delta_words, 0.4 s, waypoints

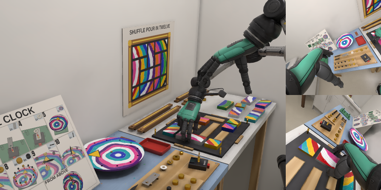R 199 549 1136, 2 100 0, -54 1 -84, 55, tips 15 12 124, 24 82 126, 6 81 125, -10 40 62, -22 40 55. L 216 238 781, 0 100 0, 96 0 -28, 96, tips 15 12 123, 21 -106 124, 4 -106 125, -13 -107 122, -28 -104 102. Base. Camera 574, 0 32 95, 100 -1 0

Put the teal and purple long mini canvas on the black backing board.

R right 33 up 39 away 26 ccw 8 close 1t500500500i500500500m500500500r500500503l501499503 L right 0 tipaway 0 B500500500
